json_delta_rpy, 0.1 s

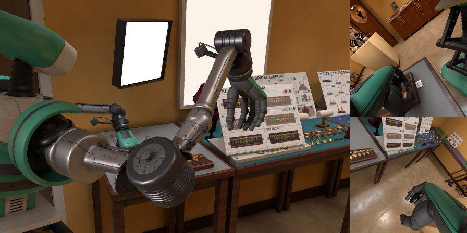R 420 -442 337, -19 0 -98, 98 0 -19, 36, tips 15 21 124, 21 72 125, 4 72 125, -12 73 122, -27 75 109. L 414 45 40, -3 -7 -100, 27 96 -7, 2, tips 18 -34 106, 19 -58 108, 7 -44 64, -10 -41 57, -21 -41 52. Base. Camera -219 -862 600, 67 67 -31, 71 -70 2

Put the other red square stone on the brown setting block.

{"left": {"position": {"x": 5.0, "y": -2.5, "z": -1.1}, "rotation": {"roll": 0.0, "pitch": 0.2, "yaw": -1.0}, "grip": 0.01}}
